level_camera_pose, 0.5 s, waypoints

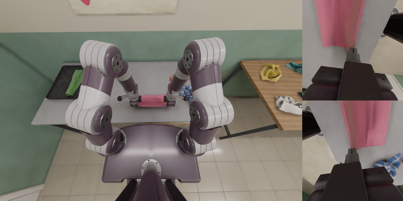R 130 683 322, 0 100 1, -1 -1 100, 2. L -110 680 320, 0 100 0, 0 0 -100, 2. Base. Head 0 62. Camera 1561, 0 88 47, 100 0 0
R532671331500600501499499600002 L472670330500600500500500400002 B500500500 E500500

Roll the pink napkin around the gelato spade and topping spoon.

R533665342500600497499503600000 L472663342499600497500497400000
